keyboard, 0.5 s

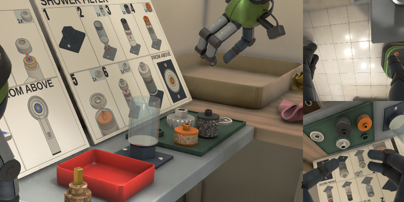R 129 160 934, -40 89 22, -65 -10 -75, 47, tips 0 -33 130, 12 31 130, -12 31 130. L -159 203 348, -17 99 -1, 65 12 75, 126, tips 0 75 145, 12 -74 147, -12 -74 147. Base. Camera 1179, 1 25 97, 100 -5 0

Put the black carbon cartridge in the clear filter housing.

R> d3 f33 w15 q38 l21 x1
